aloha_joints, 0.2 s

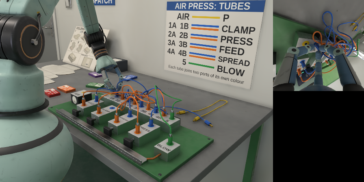R joints -19 40 104 -37 57 154, 414 22 69, -15 -55 -82, -24 -78 57, 13, tips 0 -21 147, 10 5 145, -9 5 145. Torso joints 292. Base. Camera -349 -575 406, 79 51 -34, 54 -84 0
[-0.329, 0.701, 1.821, -0.649, 0.997, 2.688, 0.09, 0.000, -0.021, 0.147, 0.010, 0.005, 0.145, -0.009, 0.005, 0.145, 0.292, 0.000, 0.000, 0.000]

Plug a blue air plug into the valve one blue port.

[-0.327, 0.723, 1.815, -0.650, 0.981, 2.693, 0.00, 0.000, -0.021, 0.147, -0.001, 0.001, 0.140, 0.001, 0.002, 0.140, 0.292, 0.000, 0.000, 0.000]
